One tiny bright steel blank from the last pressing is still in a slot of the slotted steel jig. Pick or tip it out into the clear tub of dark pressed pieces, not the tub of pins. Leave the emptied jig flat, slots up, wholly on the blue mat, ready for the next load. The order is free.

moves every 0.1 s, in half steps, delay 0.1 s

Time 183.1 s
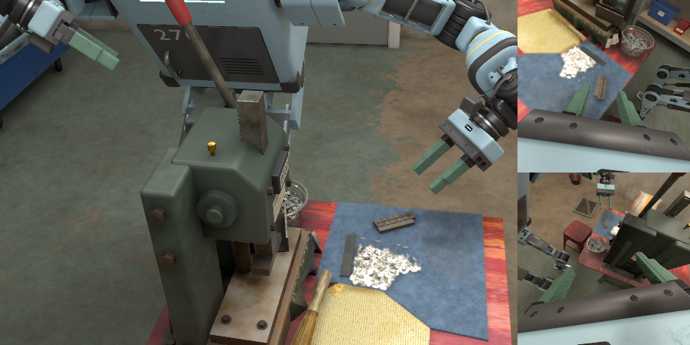C536 R433605479574567496524467409110e350620518 L560673475424561479473500596049e595639564

hold
hold
hold
hold
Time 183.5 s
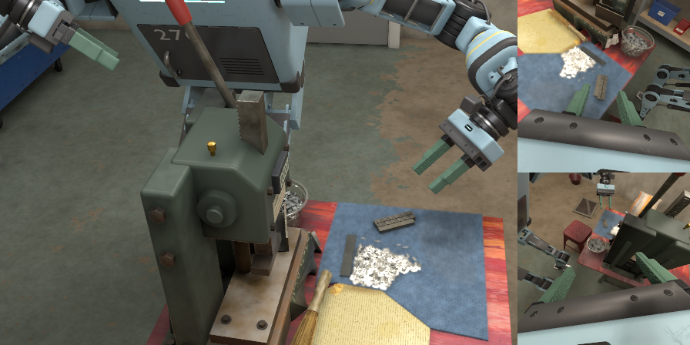C536 R433605479574567496524467409110e350620518 L560673475424561479473500596049e595639564

hold
hold
hold
hold
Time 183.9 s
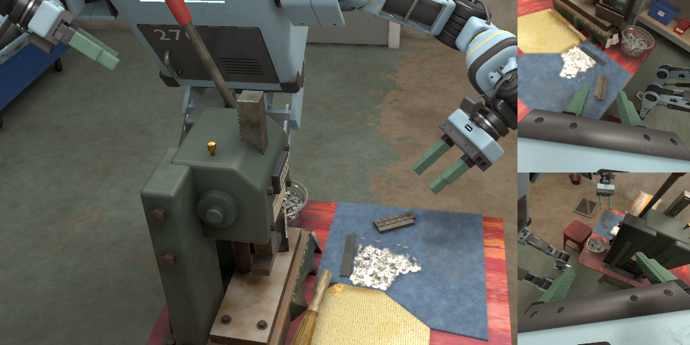C536 R433605479574567496524467409110e350620518 L560673475424561479473500596049e595639564

hold
hold
hold
hold
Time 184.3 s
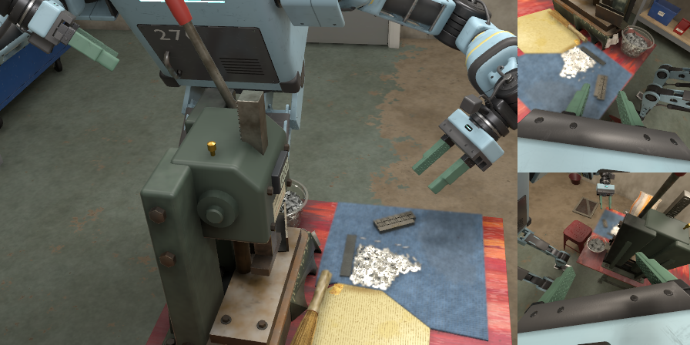C536 R433605479574567496524467409110e350620518 L560673475424561479473500596049e595639564

hold
hold
hold
hold
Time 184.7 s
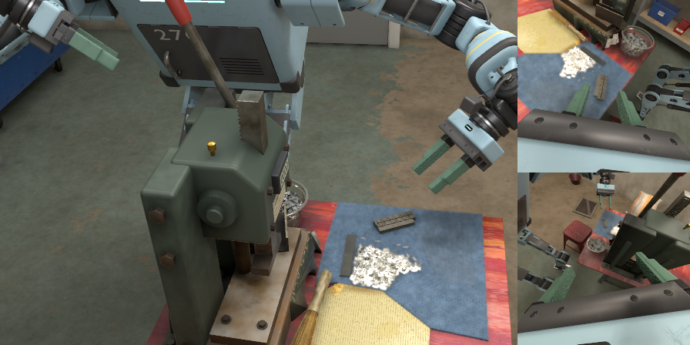C536 R433605479574567496524467409110e350620518 L560673475424561479473500596049e595639564

hold
hold
hold
hold
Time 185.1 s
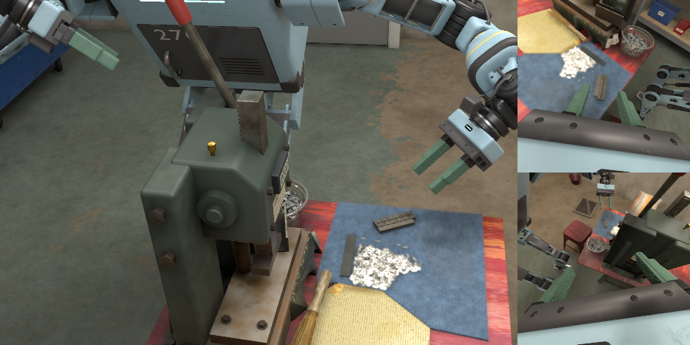C536 R433605479574567496524467409110e350620518 L560673475424561479473500596049e595639564

hold
hold
hold
hold
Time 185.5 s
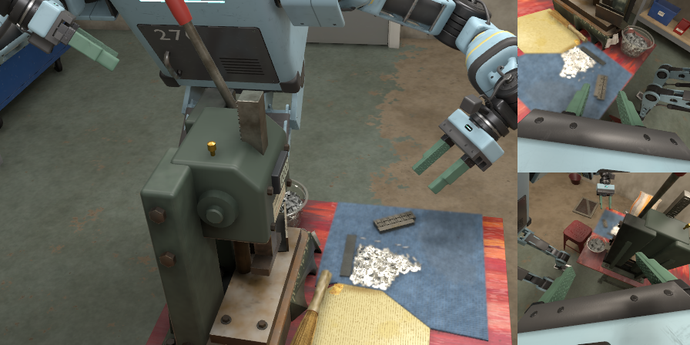C536 R433605479574567496524467409110e350620518 L560673475424561479473500596049e595639564

hold
hold
hold
hold
hold
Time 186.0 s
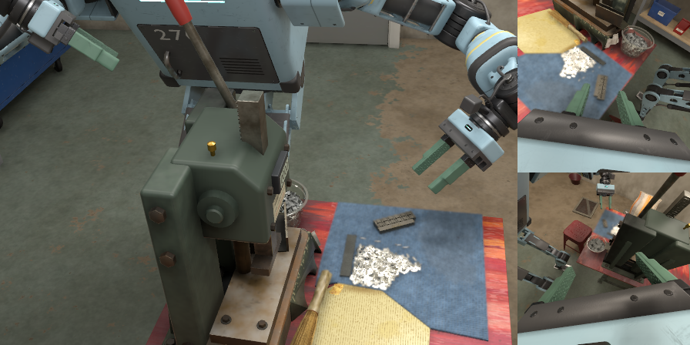C536 R433605479574567496524467409110e350620518 L560673475424561479473500596049e595639564

hold
hold
hold
hold
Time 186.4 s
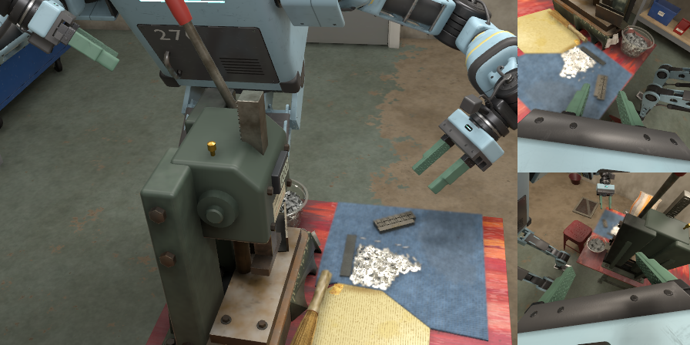C536 R433605479574567496524467409110e350620518 L560673475424561479473500596049e595639564

hold
hold
hold
hold
hold
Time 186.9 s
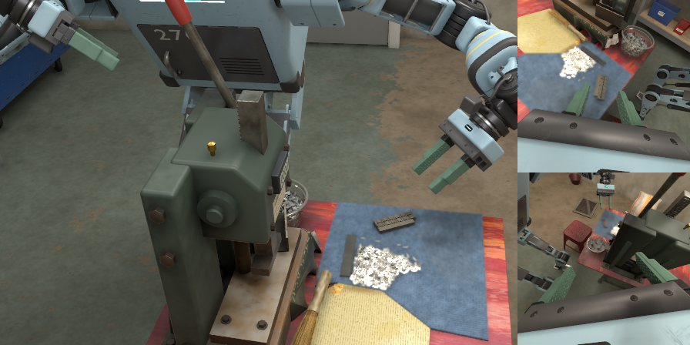C536 R433605479574567496524467409110e350620518 L560673475424561479473500596049e595639564

hold
hold
hold
hold
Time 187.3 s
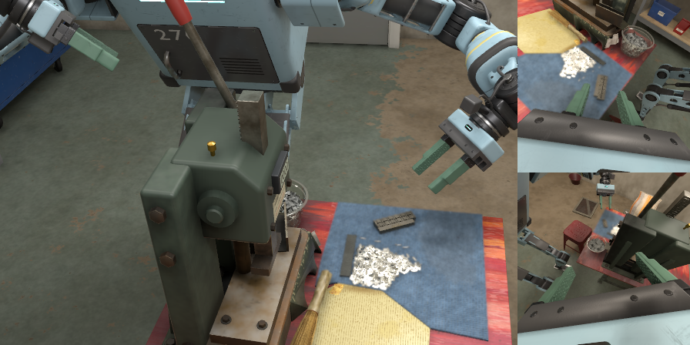C536 R433605479574567496524467409110e350620518 L560673475424561479473500596049e595639564

hold
hold
hold
hold
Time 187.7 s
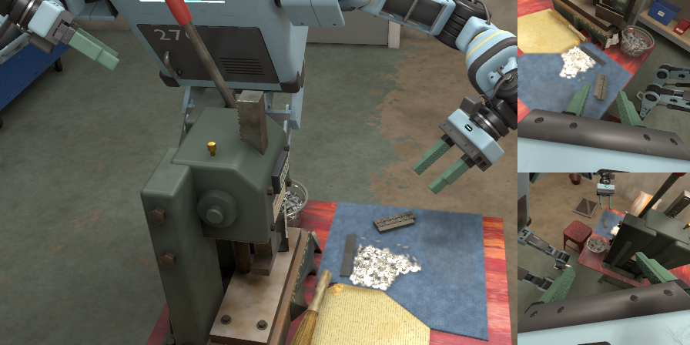C536 R433605479574567496524467409110e350620518 L560673475424561479473500596049e595639564

hold
hold
hold
hold
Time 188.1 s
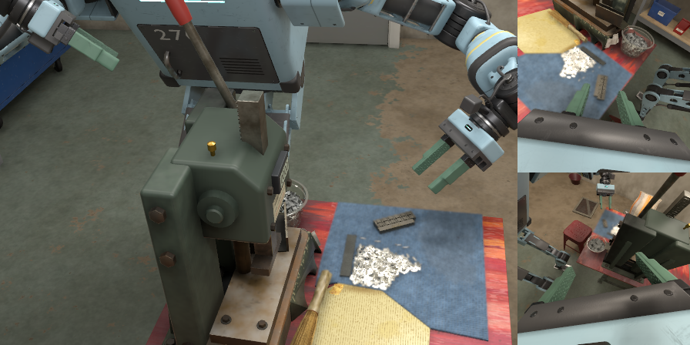C536 R433605479574567496524467409110e350620518 L560673475424561479473500596049e595639564

hold
hold
hold
hold
hold
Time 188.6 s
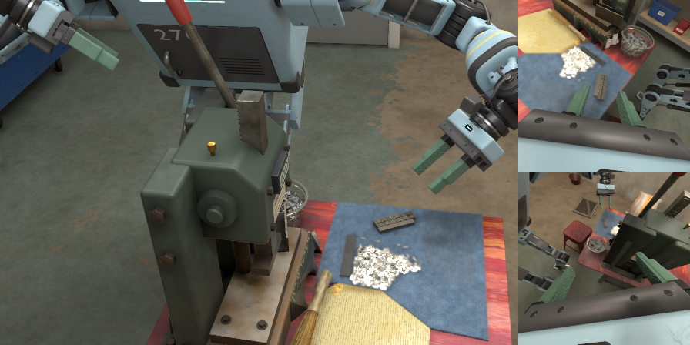C536 R433605479574567496524467409110e350620518 L560673475424561479473500596049e595639564

hold
hold
hold
hold
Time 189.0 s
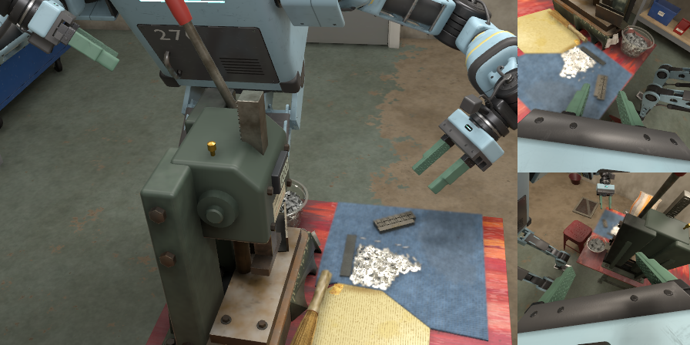C536 R433605479574567496524467409110e350620518 L560673475424561479473500596049e595639564

hold
hold
hold
hold
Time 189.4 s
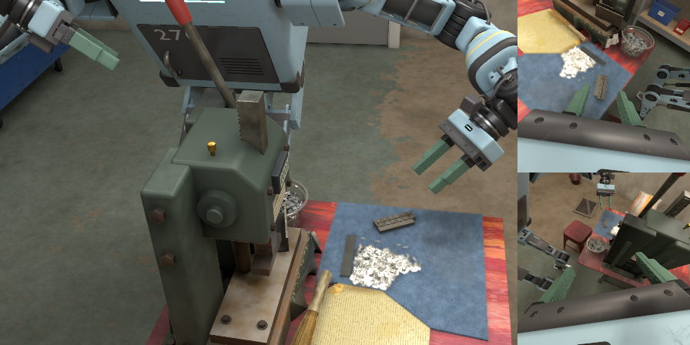C536 R433605479574567496524467409110e350620518 L560673475424561479473500596049e595639564

hold
hold
hold
hold
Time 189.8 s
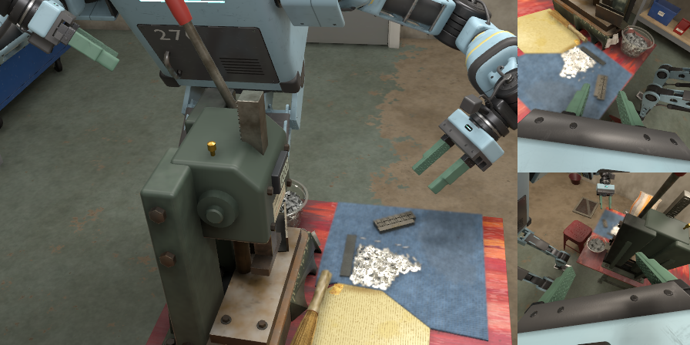C536 R433605479574567496524467409110e350620518 L560673475424561479473500596049e595639564

hold
hold
hold
hold
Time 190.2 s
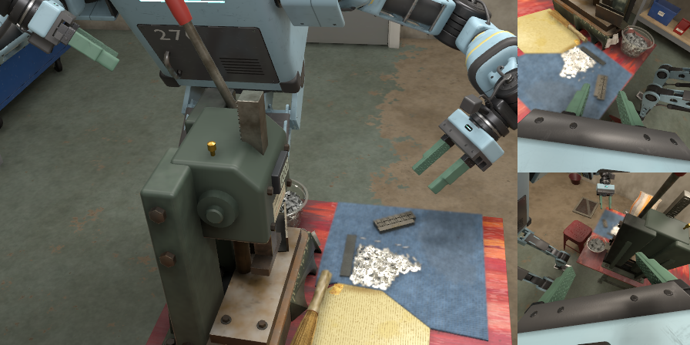C536 R433605479574567496524467409110e350620518 L560673475424561479473500596049e595639564

hold
hold
hold
hold
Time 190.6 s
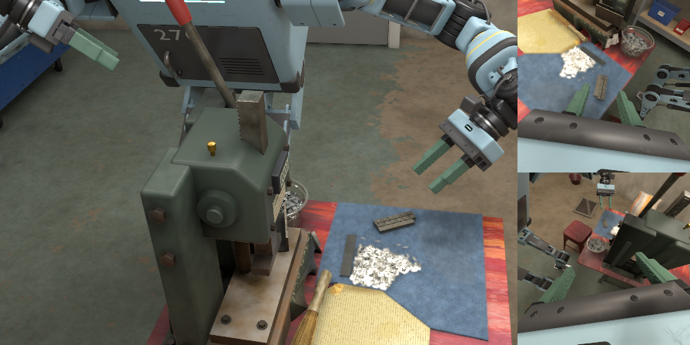C536 R433605479574567496524467409110e350620518 L560673475424561479473500596049e595639564

hold
hold
hold
hold
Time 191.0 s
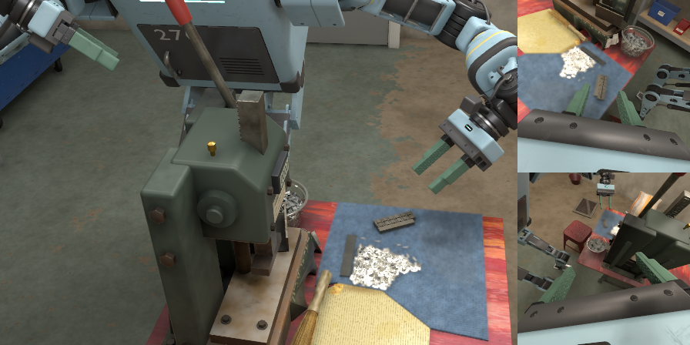C536 R433605479574567496524467409110e350620518 L560673475424561479473500596049e595639564

hold
hold
hold
hold
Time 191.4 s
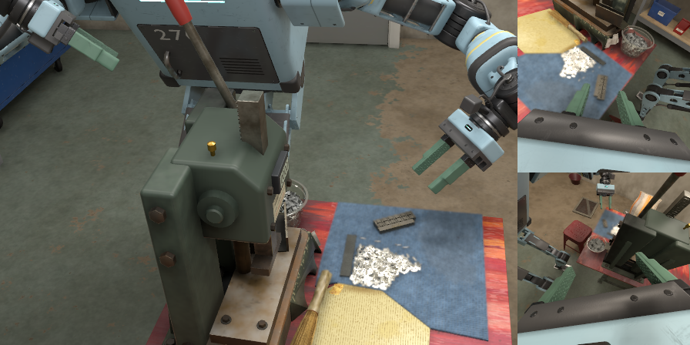C536 R433605479574567496524467409110e350620518 L560673475424561479473500596049e595639564

hold
hold
hold
hold
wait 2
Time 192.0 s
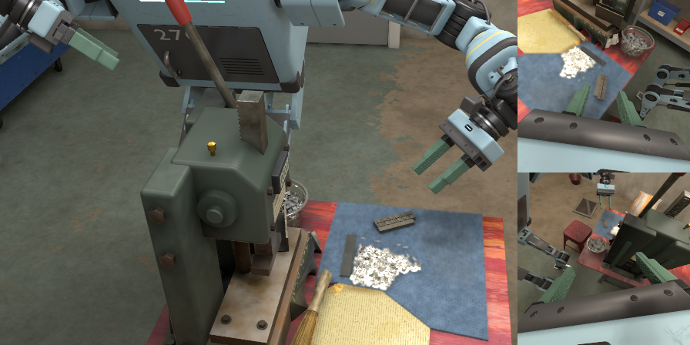C536 R433605479574567496524467409110e350620518 L560673475424561479473500596049e595639564

hold
hold
hold
hold
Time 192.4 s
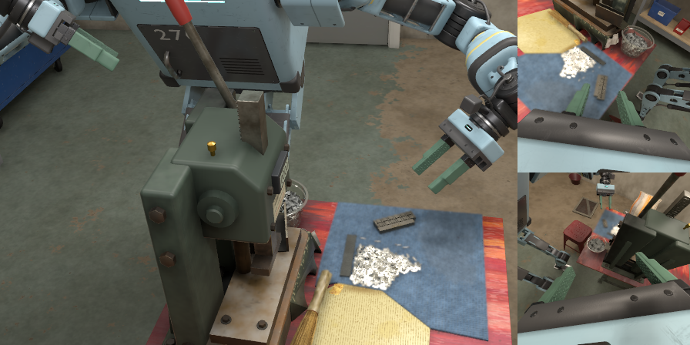C536 R433605479574567496524467409110e350620518 L560673475424561479473500596049e595639564

hold
hold
hold
hold
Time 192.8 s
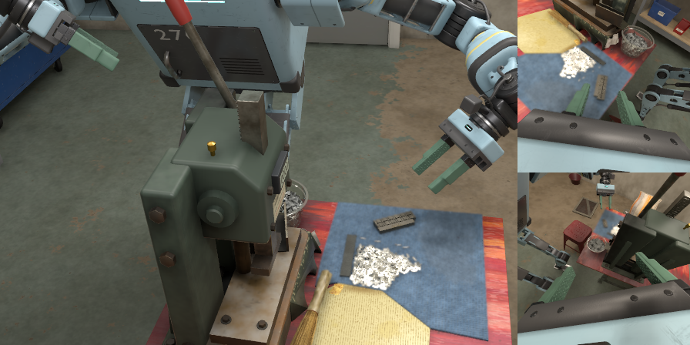C536 R433605479574567496524467409110e350620518 L560673475424561479473500596049e595639564

hold
hold
hold
hold
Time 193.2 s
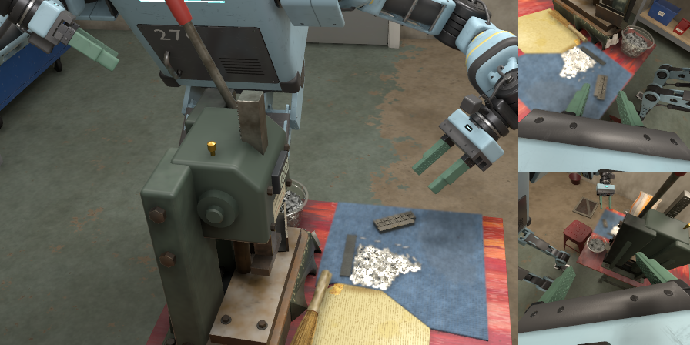C536 R433605479574567496524467409110e350620518 L560673475424561479473500596049e595639564

hold
hold
hold
hold
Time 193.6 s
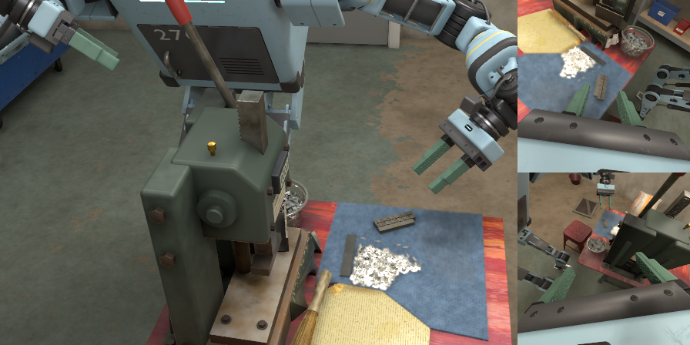C536 R433605479574567496524467409110e350620518 L560673475424561479473500596049e595639564

hold
hold
hold
hold
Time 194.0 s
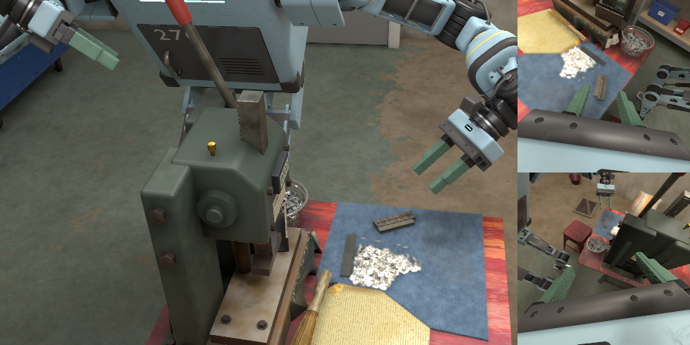C536 R433605479574567496524467409110e350620518 L560673475424561479473500596049e595639564

hold
hold
hold
hold
hold
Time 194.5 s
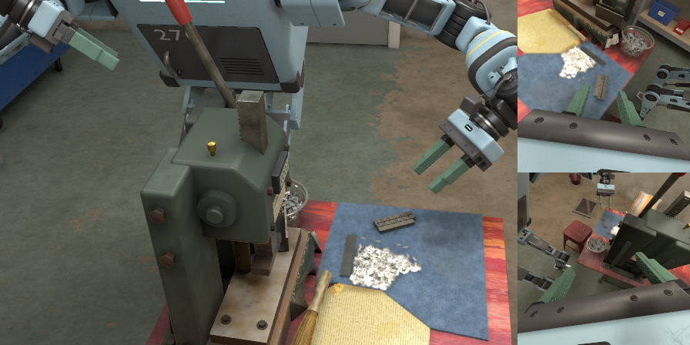C536 R433605479574567496524467409110e350620518 L560673475424561479473500596049e595639564

hold
hold
hold
hold
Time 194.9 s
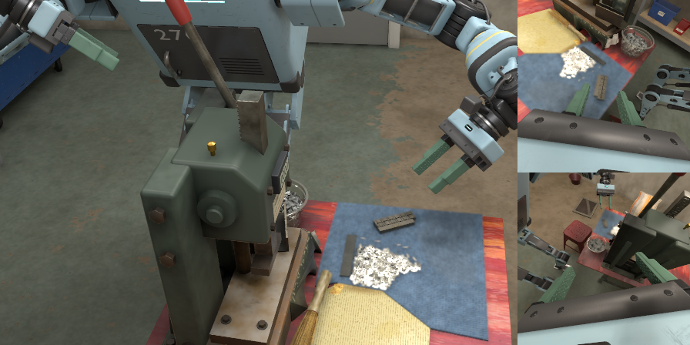C536 R433605479574567496524467409110e350620518 L560673475424561479473500596049e595639564

hold
hold
hold
hold
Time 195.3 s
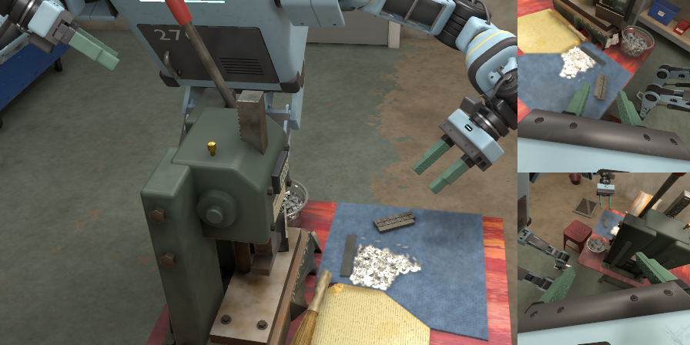C536 R433605479574567496524467409110e350620518 L560673475424561479473500596049e595639564

hold
hold
hold
hold
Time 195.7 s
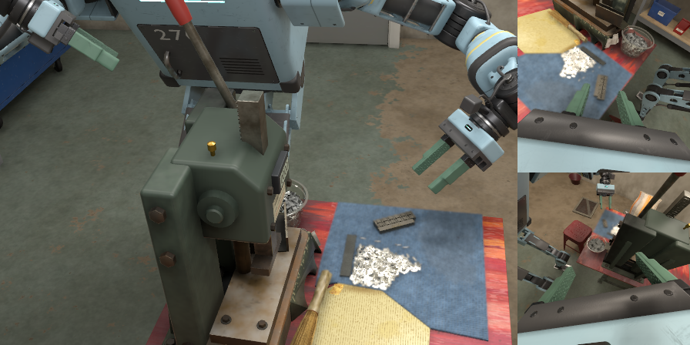C536 R433605479574567496524467409110e350620518 L560673475424561479473500596049e595639564

hold
hold
hold
hold
hold
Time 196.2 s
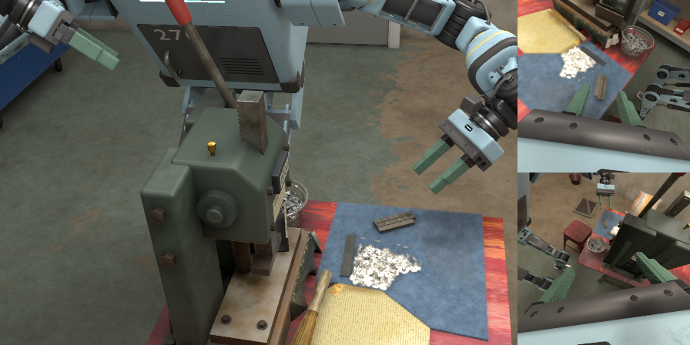C536 R433605479574567496524467409110e350620518 L560673475424561479473500596049e595639564

hold
hold
hold
hold
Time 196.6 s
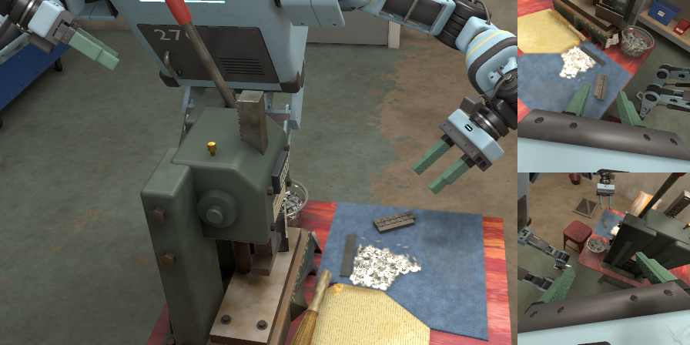C536 R433605479574567496524467409110e350620518 L560673475424561479473500596049e595639564

hold
hold
hold
hold
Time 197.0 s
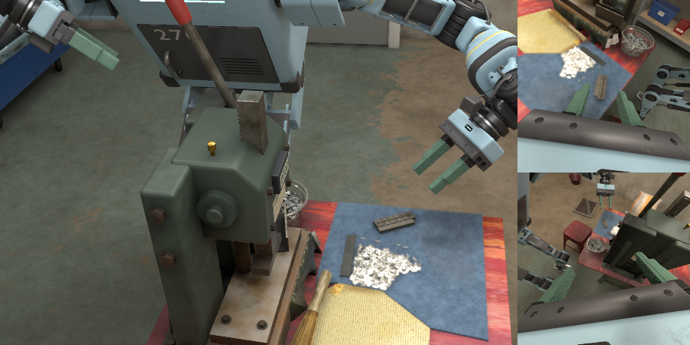C536 R433605479574567496524467409110e350620518 L560673475424561479473500596049e595639564

hold
hold
hold
hold
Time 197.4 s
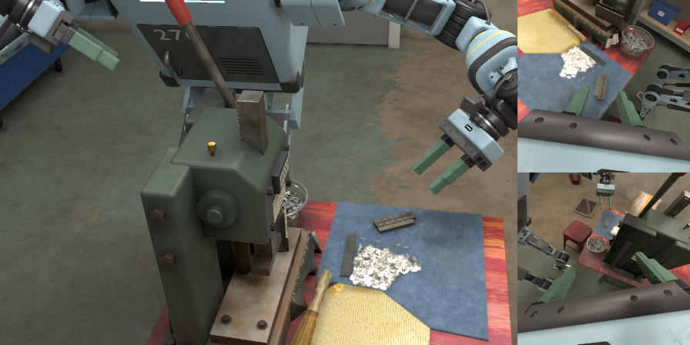C536 R433605479574567496524467409110e350620518 L560673475424561479473500596049e595639564

hold
hold
hold
hold
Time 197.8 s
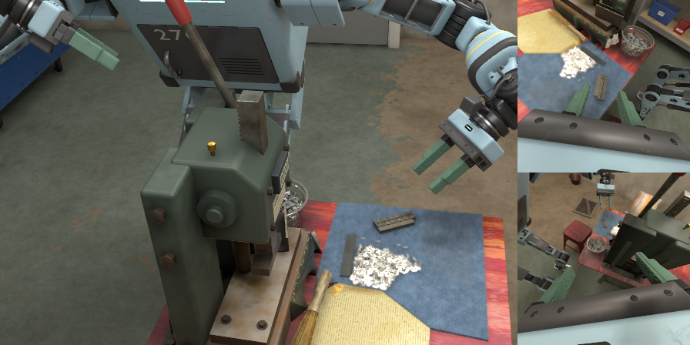C536 R433605479574567496524467409110e350620518 L560673475424561479473500596049e595639564

hold
hold
hold
hold
